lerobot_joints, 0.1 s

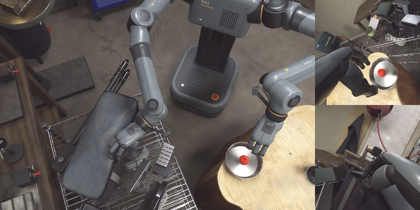R joints 97 33 -94 53 -150 61 -75, 845 -129 222, 65 -15 -75, 62 -47 63, 11, tips 17 41 123, 25 59 124, 6 76 124, -14 62 120. L joints 94 91 -82 113 83 -67 37, 600 306 268, -6 14 -99, -99 12 8, 60, tips 17 -8 124, 27 -85 125, 6 -85 124, -16 -85 121. Torso joints 486. Camera 970 107 1219, -34 -18 -92, -40 92 -3
{"right_j1.pos": 96.9, "right_j2.pos": 32.6, "right_j3.pos": -94.0, "right_j4.pos": 53.5, "right_j5.pos": -149.9, "right_j6.pos": 60.6, "right_j7.pos": -75.2, "right_grip.pos": 11, "right_thumb_x.pos": 17.2, "right_thumb_y.pos": 40.5, "right_thumb_z.pos": 123.2, "right_index_x.pos": 24.6, "right_index_y.pos": 58.9, "right_index_z.pos": 123.8, "right_middle_x.pos": 5.6, "right_middle_y.pos": 76.2, "right_middle_z.pos": 124.2, "right_ring_x.pos": -13.9, "right_ring_y.pos": 62.0, "right_ring_z.pos": 120.4, "left_j1.pos": 93.5, "left_j2.pos": 90.7, "left_j3.pos": -81.6, "left_j4.pos": 113.4, "left_j5.pos": 83.5, "left_j6.pos": -66.9, "left_j7.pos": 37.4, "left_grip.pos": 63, "left_thumb_x.pos": 16.6, "left_thumb_y.pos": -8.2, "left_thumb_z.pos": 123.9, "left_index_x.pos": 27.0, "left_index_y.pos": -84.6, "left_index_z.pos": 124.7, "left_middle_x.pos": 5.6, "left_middle_y.pos": -85.0, "left_middle_z.pos": 124.4, "left_ring_x.pos": -16.0, "left_ring_y.pos": -85.3, "left_ring_z.pos": 121.1, "t1.pos": 486.4}

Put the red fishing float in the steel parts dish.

{"right_j1.pos": 97.7, "right_j2.pos": 31.1, "right_j3.pos": -96.7, "right_j4.pos": 52.2, "right_j5.pos": -148.8, "right_j6.pos": 60.4, "right_j7.pos": -75.2, "right_grip.pos": 0, "right_thumb_x.pos": 18.2, "right_thumb_y.pos": 55.6, "right_thumb_z.pos": 117.2, "right_index_x.pos": 24.6, "right_index_y.pos": 53.3, "right_index_z.pos": 121.8, "right_middle_x.pos": 5.6, "right_middle_y.pos": 71.5, "right_middle_z.pos": 123.4, "right_ring_x.pos": -14.1, "right_ring_y.pos": 62.4, "right_ring_z.pos": 120.4, "left_j1.pos": 93.5, "left_j2.pos": 90.8, "left_j3.pos": -81.6, "left_j4.pos": 113.5, "left_j5.pos": 83.4, "left_j6.pos": -66.8, "left_j7.pos": 37.5, "left_grip.pos": 63, "left_thumb_x.pos": 16.7, "left_thumb_y.pos": -7.6, "left_thumb_z.pos": 123.9, "left_index_x.pos": 27.0, "left_index_y.pos": -84.7, "left_index_z.pos": 124.7, "left_middle_x.pos": 5.6, "left_middle_y.pos": -84.8, "left_middle_z.pos": 124.4, "left_ring_x.pos": -16.1, "left_ring_y.pos": -85.6, "left_ring_z.pos": 121.1, "t1.pos": 486.9}
